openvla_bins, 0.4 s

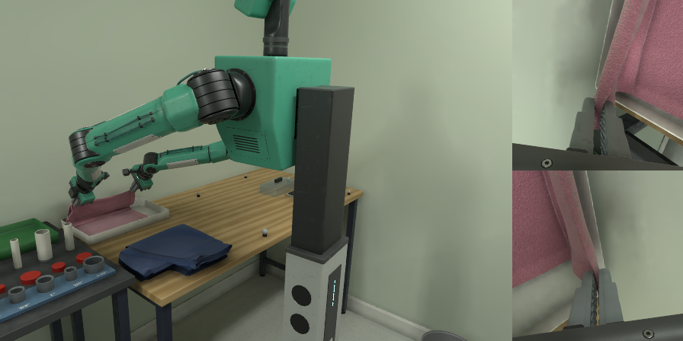R -555 84 1763, -57 55 61, -53 -81 25, 4. L -723 129 1562, -56 54 63, 53 81 -23, 8. Base. Camera 702, 3 -96 -27

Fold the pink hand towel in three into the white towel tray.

143 147 121 128 128 128 4 143 147 121 128 128 128 12 128 128 128
